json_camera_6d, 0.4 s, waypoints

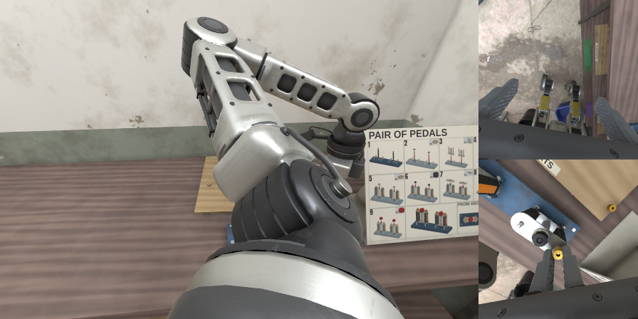R 219 88 471, 0 85 52, 57 -43 70, 14. L -426 130 -19, 0 85 52, 27 -50 82, 110. Base. Head -74 32. Camera 458, 0 -85 -52
{"right": {"position": [0.219, 0.088, 0.471], "rotation": [-0.824, -0.294, 0.484, 0.566, -0.434, 0.701], "gripper": 0.014}, "left": {"position": [-0.426, 0.130, -0.019], "rotation": [-0.964, -0.140, 0.228, 0.267, -0.504, 0.821], "gripper": 0.110}, "base": [0.000, 0.000, 0.000], "head": [-1.299, 0.550]}

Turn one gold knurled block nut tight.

{"right": {"position": [0.219, 0.088, 0.471], "rotation": [-0.090, -0.520, 0.849, 0.996, -0.048, 0.077], "gripper": 0.008}, "left": {"position": [-0.426, 0.129, -0.019], "rotation": [-0.964, -0.140, 0.228, 0.267, -0.504, 0.821], "gripper": 0.110}, "base": [0.000, 0.000, 0.000], "head": [-1.297, 0.550]}
